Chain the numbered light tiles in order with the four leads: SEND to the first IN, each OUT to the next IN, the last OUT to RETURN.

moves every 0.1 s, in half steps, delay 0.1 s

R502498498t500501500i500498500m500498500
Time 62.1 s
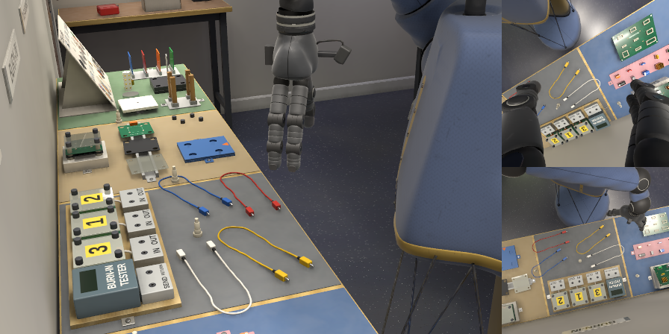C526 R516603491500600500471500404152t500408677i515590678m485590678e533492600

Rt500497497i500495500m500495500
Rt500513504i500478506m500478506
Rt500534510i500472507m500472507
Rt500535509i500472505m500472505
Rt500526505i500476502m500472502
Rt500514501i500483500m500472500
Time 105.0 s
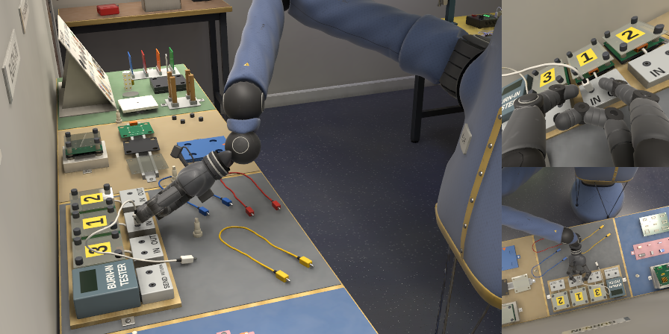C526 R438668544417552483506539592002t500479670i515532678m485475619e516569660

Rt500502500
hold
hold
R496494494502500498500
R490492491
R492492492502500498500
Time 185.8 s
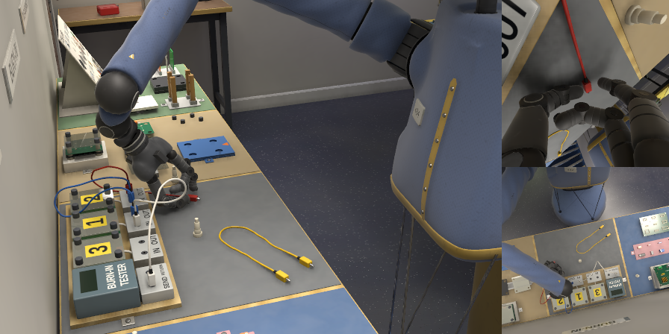C526 R457677587555582518548452573000t500486668i515531678m485475619e475543638

Rt500494497
Rt500492498
Rt500494500i500494500
Rt500499504i500482498
Rt500513506i500482498
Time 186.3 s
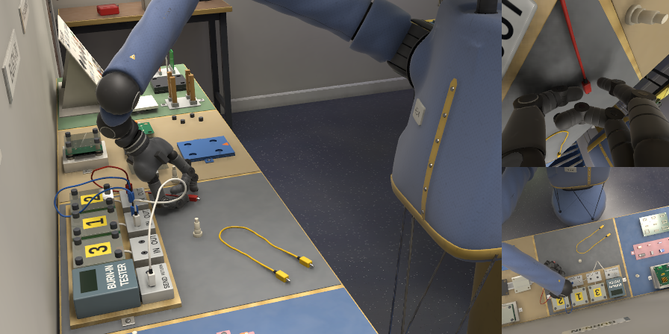C526 R457678587555582519547451573000t500485662i515530678m485475619e475544638

Ri500482496
Ri500485496
Rt500507500i500479493
hold
hold
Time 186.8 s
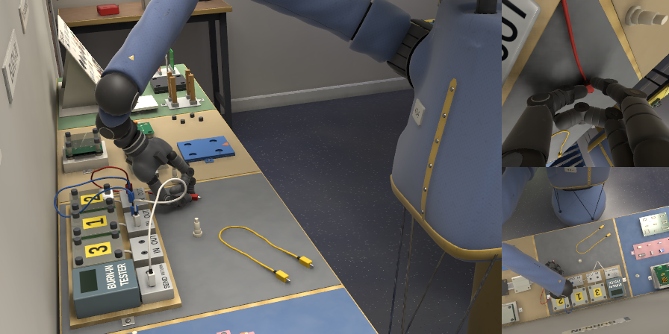C526 R457678587555581519547451573000t500492671i515517678m485475619e474544637

Rt500507497
Ri500480492
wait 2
R506494500
R506484500
R504470498
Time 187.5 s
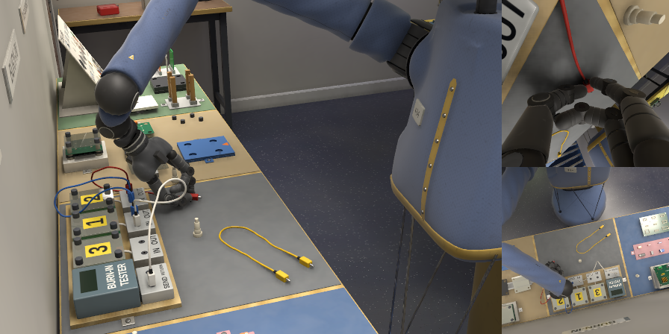C526 R457677587555581519547450573000t500492672i515516679m485475619e475543637

R502462498
R502472498
hold
hold
hold
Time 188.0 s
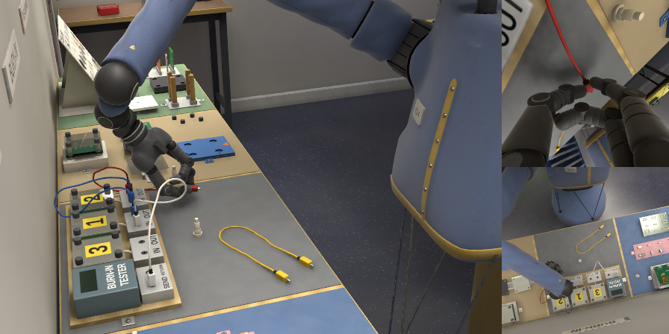C526 R457671587555581519547451573000t500491672i515516679m485475619e476539637

hold
hold
R504496500
hold
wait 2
R502468498
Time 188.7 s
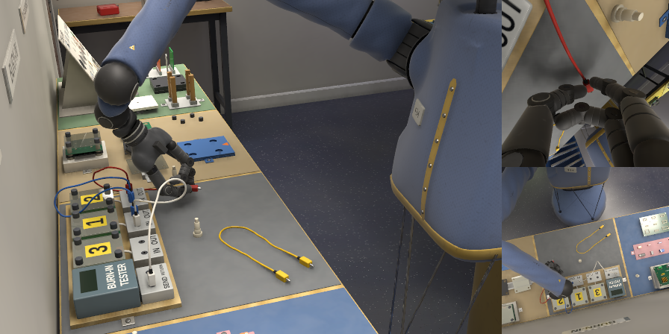C526 R457671587555581519547450573000t500491672i515516679m485475619e476539637

R502438496e525448483
R502412496498500504500e542420474
R502396496498498506500e547420483
R502386496498498508500e548426495
R500380496497498510500e554426501
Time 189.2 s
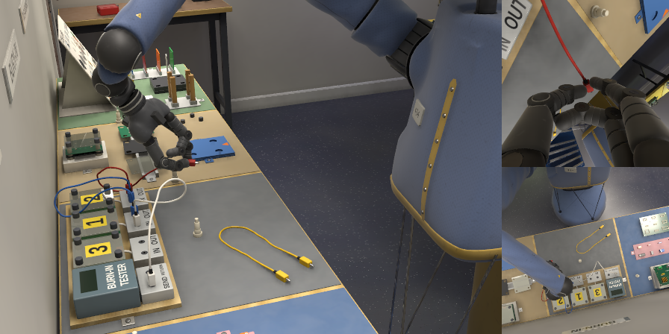C526 R457651587552583518548453574000t500491672i515516679m485475619e485524635

R502378492495496514500e562426510
R507380484493494518500e565428516
R523406457493492522500
R538444426493492526500
R547494411490492527500
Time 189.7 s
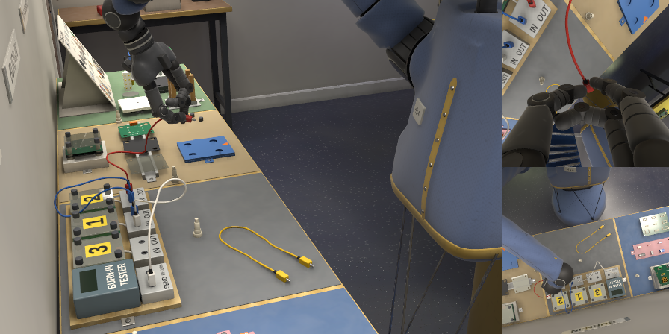C526 R459622580536592515551467579000t500491672i515516679m485475619e503504641

R551536407490492531500
R551560407488490535500e472540530
R551566409486488539500
R551568409485486545500
R548566405485486549500
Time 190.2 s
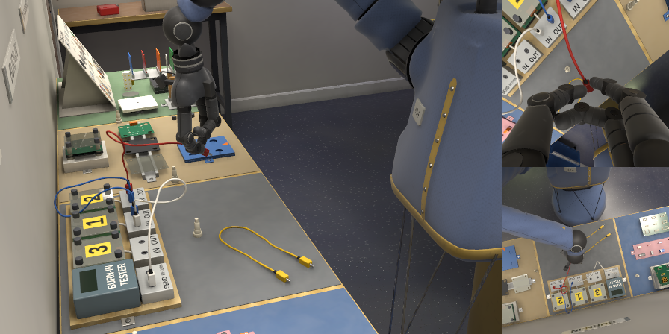C526 R471635555502600508550492586000t500491672i515516679m485475619e500508647

R532566402487486551500e477502417
R510564400487484553500e481498383
R483554407489484555500
R456544421489484559500
R435534440491484560500
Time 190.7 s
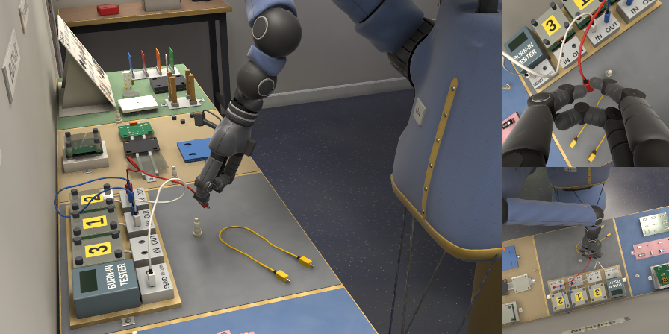C526 R471651529453588496533522592000t500491672i515516679m485475619e496508619

R424528456493484560500e485532375
R422524465495488556500e487538377
R427520474495490550500e487548387
R441522481498492536500e483548417
R459528488499496520500e479546451
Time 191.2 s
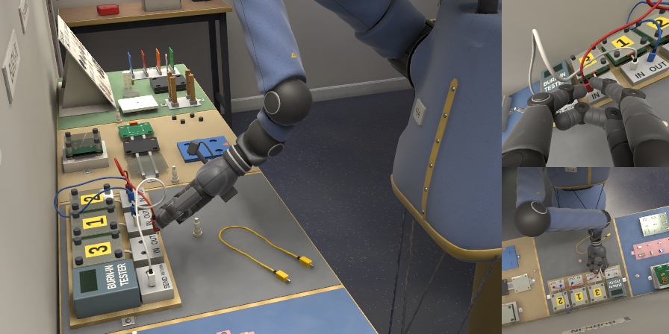C526 R450657518419556484507537593000t500491672i515516679m485475619e492516587

R476522495e483534475
R492508498500500504500
hold
hold
hold
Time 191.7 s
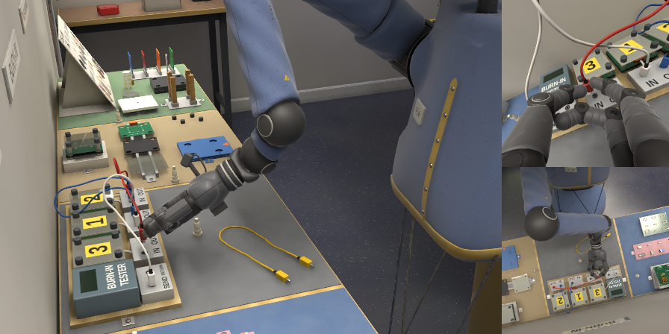C526 R445660517416551483504537593000t500491672i515516679m485475619e490522580

hold
R502500500
R500500500
hold
hold
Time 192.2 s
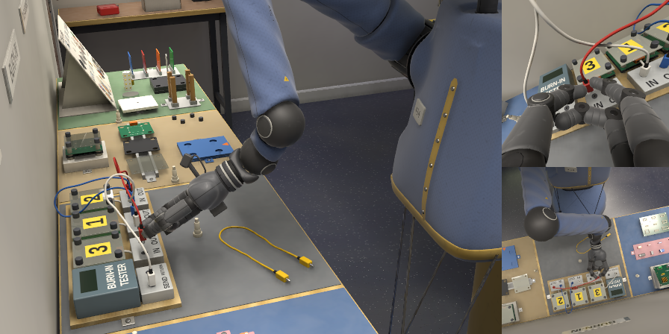C526 R445661517416551483504537593000t500491672i515516679m485475619e490522580

hold
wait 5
R504512498
R504524500
R504520500
R504512498
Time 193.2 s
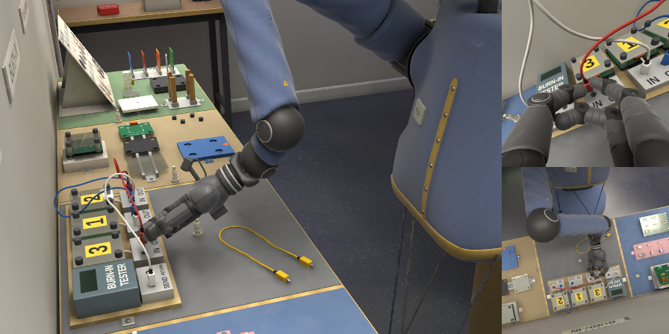C526 R445663517416551483504537593000t500491672i515516679m485475619e488524578

R504510498502500502500
R502510500
R502508498
R502508498
R502510500
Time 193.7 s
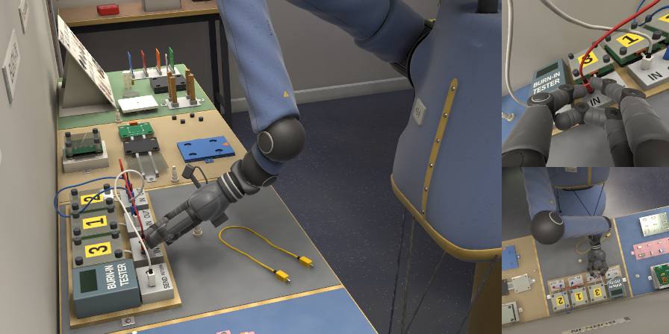C526 R445667517415551483504537593000t500491672i515516678m485475619e487527575

hold
R502506498
hold
hold
hold
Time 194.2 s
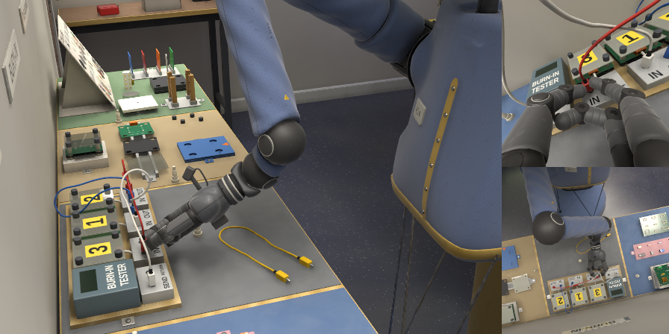C526 R445668517415550483503537593000t500491672i515515678m485475619e487528574

hold
hold
R500504498498500494500
R500504498499502490500
R500504498498512492500
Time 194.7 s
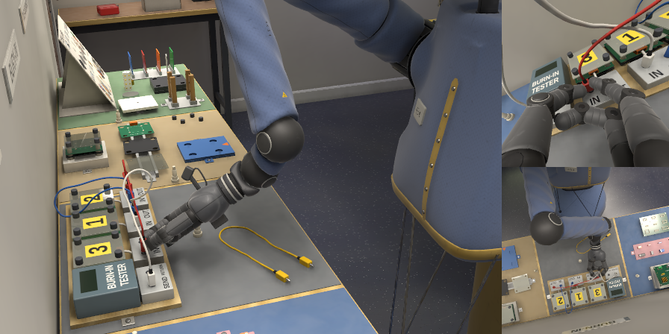C526 R445668517416552483505537593000t500491672i515515678m485475619e487528576

R500504492498522496500
R503504488500526498500e515510441
R503504490500526498500e517510443
R502504496500516498500
R502504500500506500500
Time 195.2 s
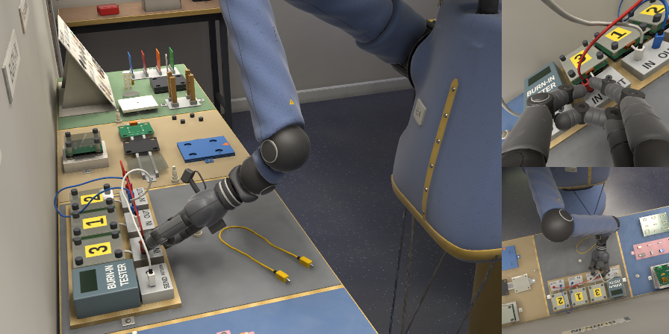C526 R445668516416554499523538590000t500490672i515514678m485475619e490529567

hold
hold
hold
Rt500491500i500507500
Rt500485499i500512498
Rt500485499
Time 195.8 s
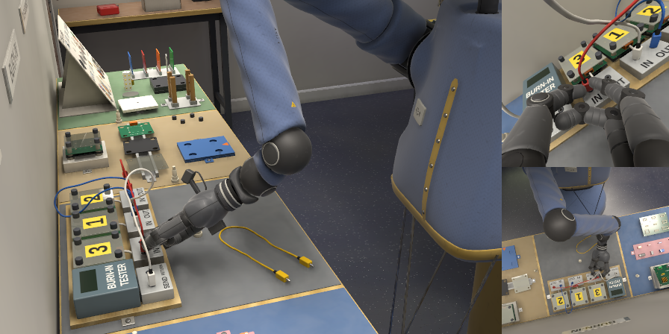C526 R445668517416554500524538589000t500489672i515515678m485475619e491529565

R502498498t500489498i500514499
Rt500501498i500510501
Rt500506499i500505502
R502498498t500508500
Ri500499501
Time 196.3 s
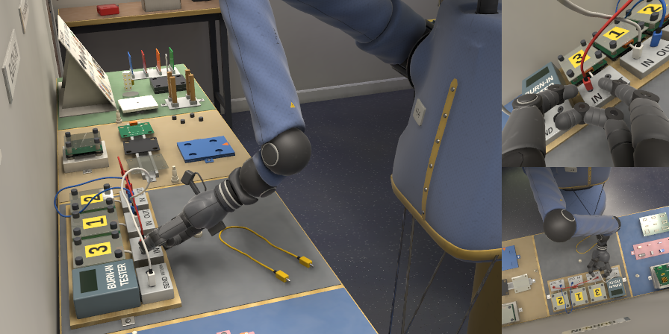C526 R445668517416554500524538589003t500478669i515532677m485475619e491529565

hold
hold
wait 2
R504498498
hold
hold
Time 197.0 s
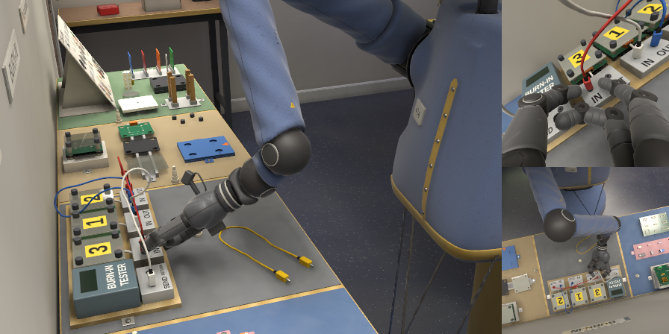C526 R445669516416554500524538589000t500483670i515531678m485475619e491529565

hold
R494492500494500500500
R486486501490500501500
R488490503492500502500
hold
hold
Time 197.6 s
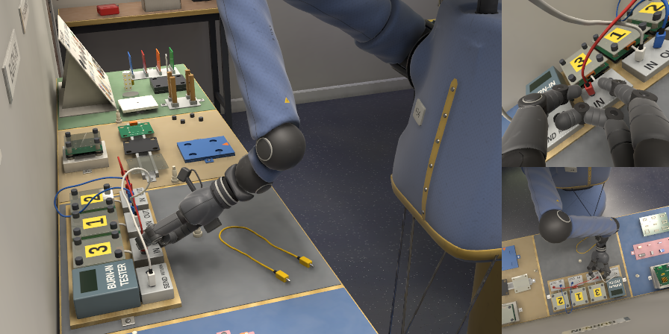C526 R443667517416554497524543587000t500483670i515531678m485475619e489528569

hold
hold
Rt500511499i500490500
Ri500482498
Rt500509500i500482498
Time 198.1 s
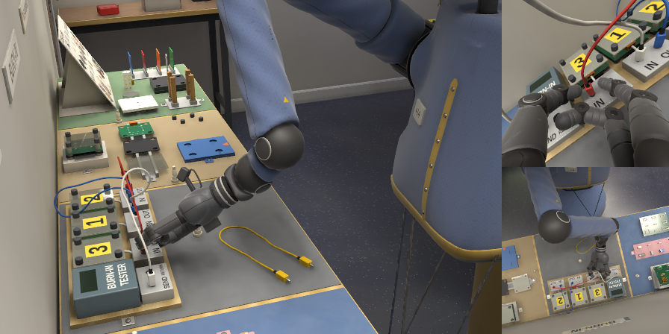C526 R442667517416554497524543587000t500485670i515529678m485475619e489528569

Rt500505500i500482496
Rt500508495i500481494
Rt500509493i500480493
hold
Rt500509493
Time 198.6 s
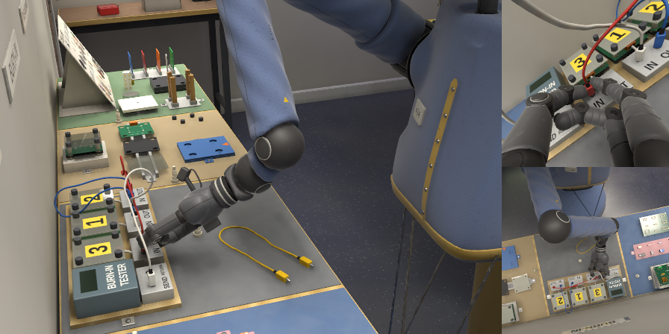C526 R442667517416554497524543587000t500493668i515517678m485475619e489528569

Rt500510493
Rt500512492
hold
hold
Rt500518493i500479491
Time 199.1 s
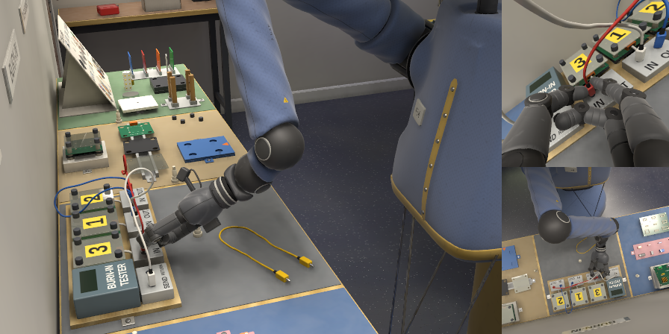C526 R442667517416554497524543587000t500493667i515517678m485475619e489528569

Rt500519492i500478490
R504498498
Ri500476489
Ri500475488
hold
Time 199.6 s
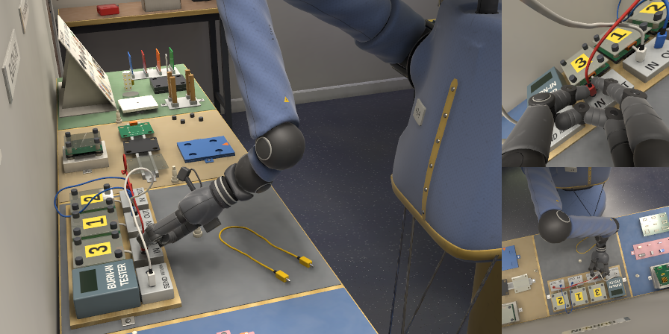C526 R442667517416553497524543587000t500496669i515519679m485475619e489528569

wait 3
R502504498508500498500
R502508496516500497500
R502512494520500497500
R502514494518500497500
R504518496512500497500
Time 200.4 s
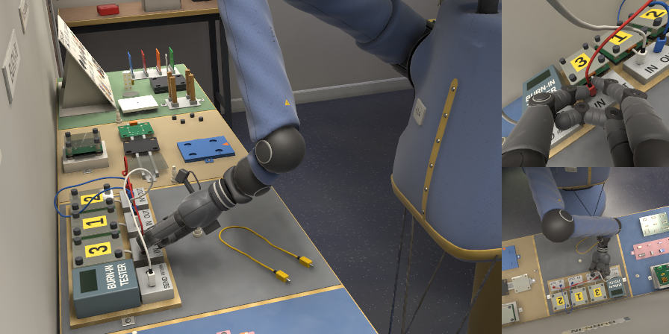C526 R442667516416554502524534591000t500496668i515519679m485475619e490529566

R504522500
hold
hold
hold
R504504500
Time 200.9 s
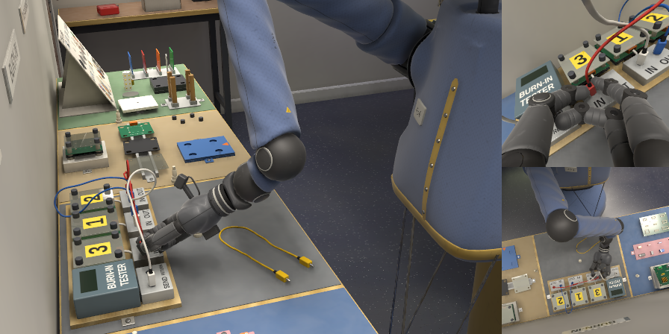C526 R442669515416554505524529593000t500496668i515518679m485475619e490531563

R504498500
R504496502
hold
hold
Rt500480504i500515500
Rt500484501i500512498
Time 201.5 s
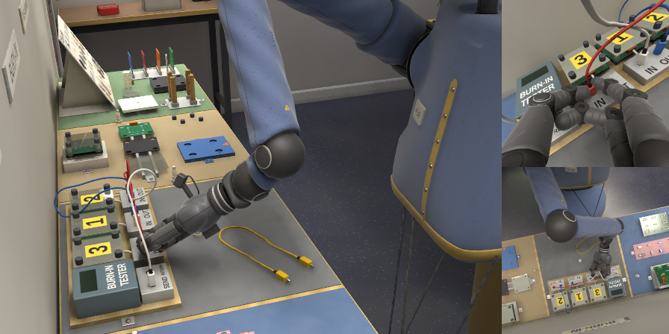C526 R442669515417555504524529593000t500497668i515519679m485475619e490530564

R504498500t500485500i500511497
Rt500491499i500509499
Rt500499500i500503501
Rt500502501i500500502
hold
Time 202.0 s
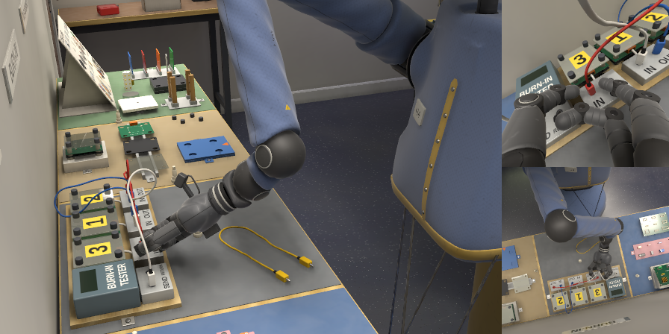C526 R442669516417555505524529593002t500479669i515532676m485475619e490530564

hold
Rt500501500
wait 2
R522480503
R544458507498500498500e536452494
R558436501493504490500e540426530
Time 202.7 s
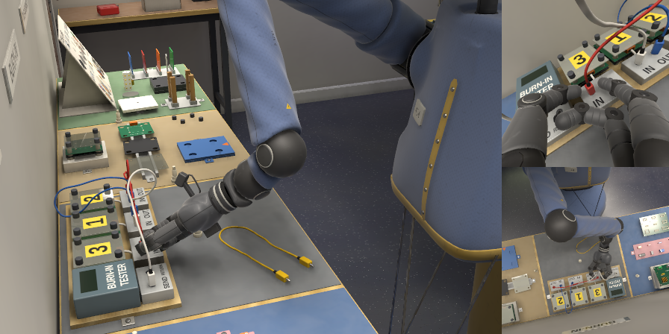C526 R443668516417555505525529592000t500482670i515531678m485475619e491529564

R564424496485508477500e521426585
R558436495478512465500e494444632
R550450493474514456500e477466649
R553466489473516452500e472490643
R559474483473518450500e469508626
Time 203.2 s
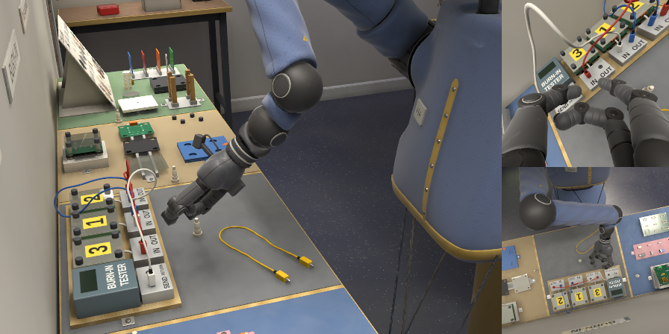C526 R460652516432574501540535585000t500482670i515531678m485475619e496511586

R563484482477520449500e464524610
R563492484479520449500e460538596
R561500484481522449500e459548586
R559502485483524447500e458558576
R559504485487524445500e454566565
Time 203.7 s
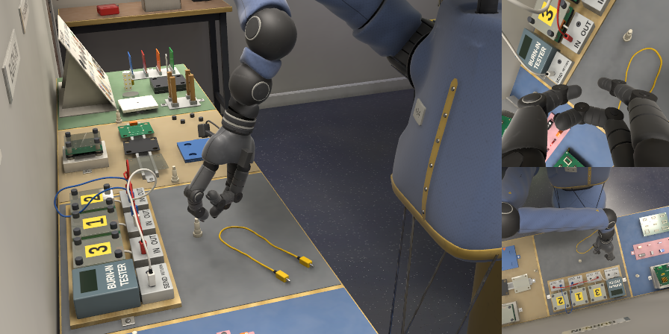C526 R476649512466594493566529569000t500482670i515531678m485475619e489516613

R559506485489524445500e453574557
R559514485493526446500e451582547
R557522485495524446500e450592539
R553532487497524446500e450604533
R547538489501524446500e450614529
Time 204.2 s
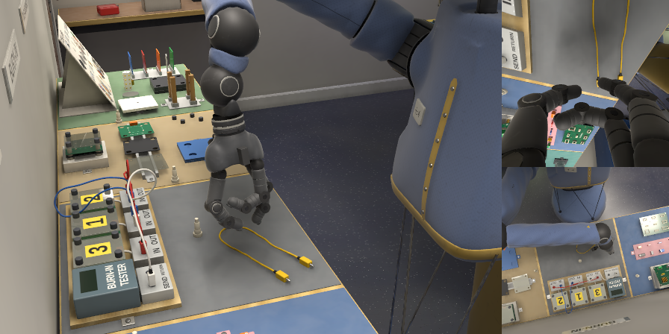C526 R495653508517597485588492547000t500482670i515531678m485475619e477535626

R539546490503520448500e455614521
R531548492505518456500
R524546493504512468500
R520538493501508480500
R512522495501504490500
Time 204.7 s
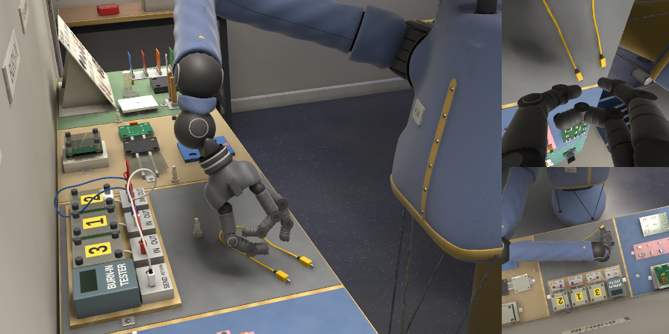C526 R505665506552584482584455530000t500482670i515531678m485475619e467561630

hold
R502500498
hold
hold
hold
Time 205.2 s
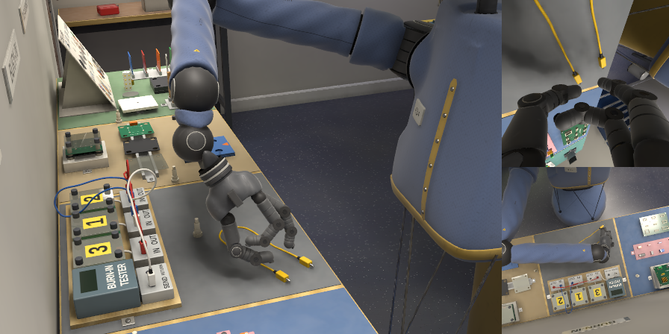C526 R507668505555581481582451529000t500482670i515531678m485475619e465566630

R504512494500502500500
R505526488
R505532486500502500500
R505530488500504500500
R504528494
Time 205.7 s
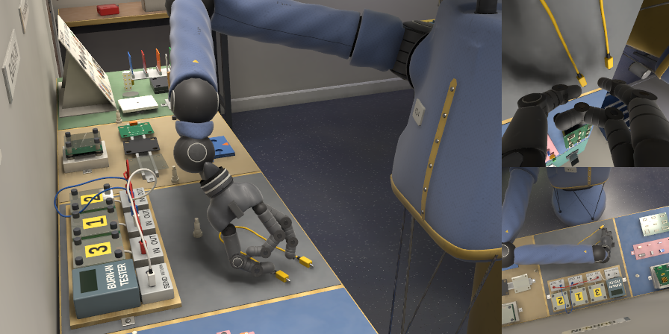C526 R507674503555581480582450527000t500482670i515531678m485475619e464570628

R504524498e496510500
R502516498e498504498
R502512498t500500499
R504512500t500501496
R506510500t500497497
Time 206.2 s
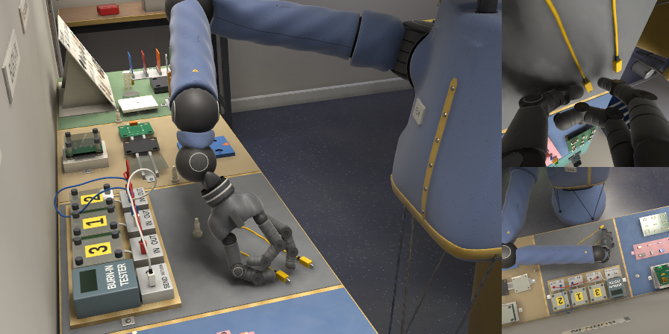C526 R507678503554581479583451527000t500486668i515531678m485475619e463572627

Rt500494497
Rt500493498
Rt500494502i500490500
Rt500504506i500482498
Rt500511508i500482497
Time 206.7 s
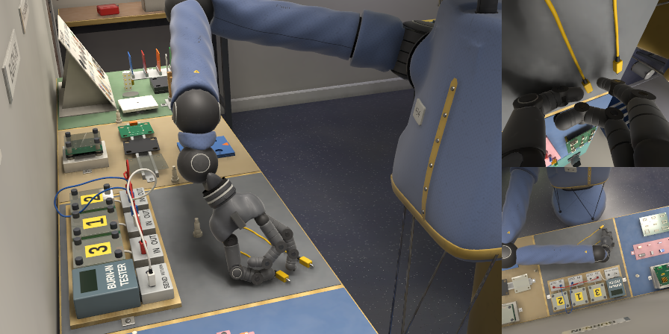C526 R507678502554582479583452527000t500486661i515526678m485475619e463572627

Ri500481496
Ri500481495
Ri500480494
hold
Rt500506498
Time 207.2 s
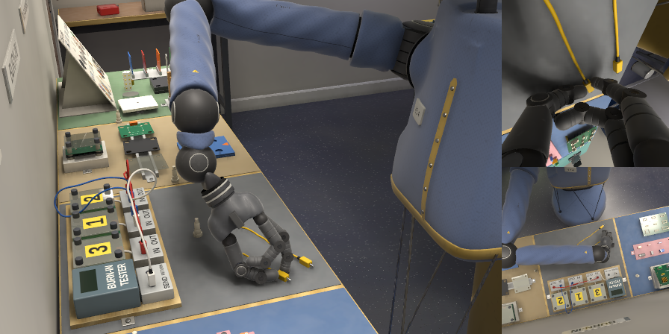C526 R507678503554581479583451527000t500492670i515517679m485475619e463572627

hold
hold
R506498498
R506486498
R506472498
R504462500
